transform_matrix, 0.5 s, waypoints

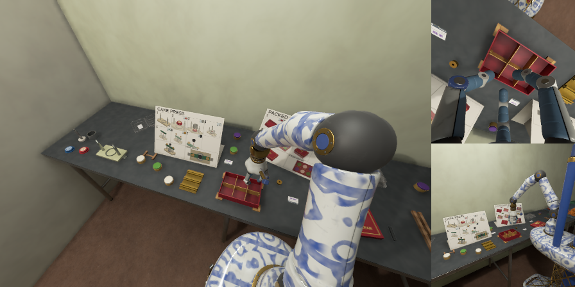R 442 132 154, 0 -5 -100, 0 100 -5, 37, tips 0 -26 146, 23 14 147, -22 14 147. Base. Camera 16 176 812, 65 21 -73, 31 -95 0
matrix: -1.000 -0.003 -0.001 0.442 -0.003 0.999 -0.048 0.132 0.001 -0.048 -0.999 0.154; gripper: 0.037; thumb: 0.000 -0.026 0.146; index: 0.023 0.014 0.147; middle: -0.022 0.014 0.147
base: 0.000 0.000 0.000

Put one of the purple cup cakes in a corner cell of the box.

matrix: -1.000 -0.006 0.001 0.442 -0.006 0.999 -0.046 0.132 -0.001 -0.046 -0.999 0.154; gripper: 0.036; index: 0.023 0.013 0.147; middle: -0.023 0.014 0.147
base: 0.022 -0.054 0.000
